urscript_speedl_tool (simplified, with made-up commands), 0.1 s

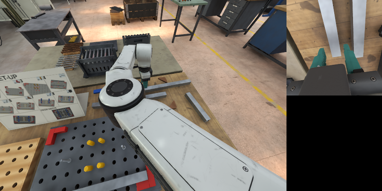R 6 484 437, 0 100 0, 23 0 -97, 44. Base. Head -12 55. Camera 541, 0 82 57, 100 0 0

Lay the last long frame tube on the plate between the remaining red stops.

speedl(in_tool([0.248, 0.002, 0.049, 0.00, 0.00, 0.00]), a=5)
rq_move(136)
set_base([0.000, 0.000, 0.00])
set_head([0.00, 0.00])
